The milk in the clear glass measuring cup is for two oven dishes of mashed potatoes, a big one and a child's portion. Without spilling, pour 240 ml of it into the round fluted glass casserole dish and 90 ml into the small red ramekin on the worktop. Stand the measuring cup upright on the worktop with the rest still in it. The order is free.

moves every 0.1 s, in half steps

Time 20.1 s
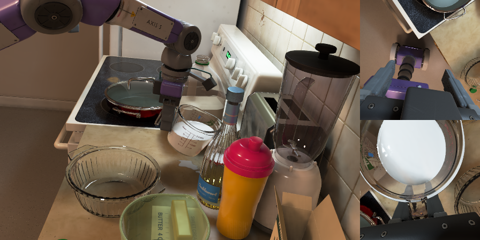C526 R502603446495600501489501401025e448524402 L426556484500600500574500433094e351497476

hold
R496486499
R490472495499502496500
R480452490
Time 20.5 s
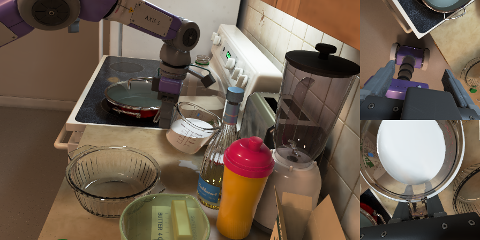C526 R501600446495600501488500401025e447522401 L426556484500600500574500433094e351497476

R472436484501504496500
R463422478501506496500
R456416476499506496500
R449420475499506496500
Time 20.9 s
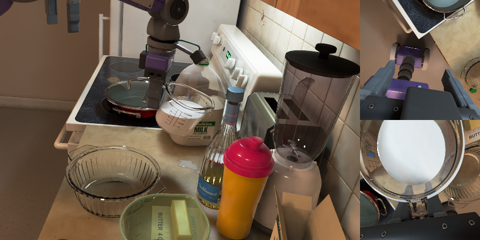C526 R492584441496600501484501401025e438511396 L426556484500600500574500433094e351497476

R444432472498508494500
R436452464500508494500
R428470461501510496500
R422484456499512496500
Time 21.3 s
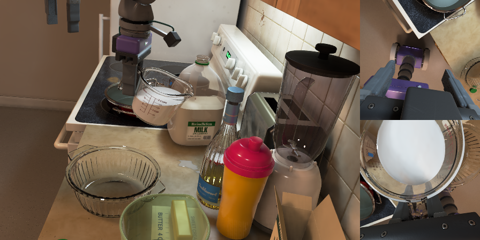C526 R478576434498600502477501403025e424499388 L426556484500600500574500433094e351497476

R420494455496512495500
R420506455498510494500
R423516458499510496500
R431532462499510496500
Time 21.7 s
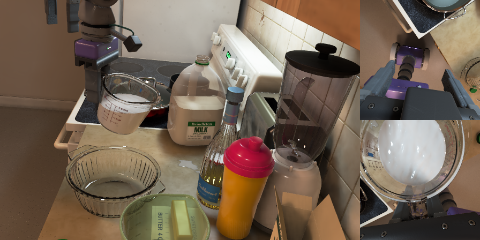C526 R461580424500600501469501405025e408491382 L426556484500600500574500433094e351497476

R438546464499508496500
R446550469497506497500
R454548475497506497500
R467536482499506496500
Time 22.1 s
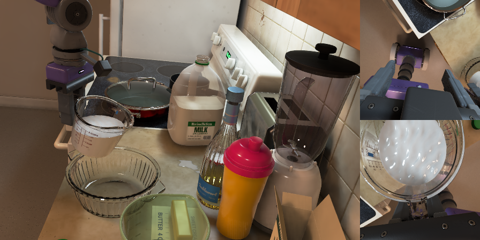C526 R449592418500600501465501406025e402489381 L426556484500600500574500433094e351497476

R479522486
R489508493
hold
hold
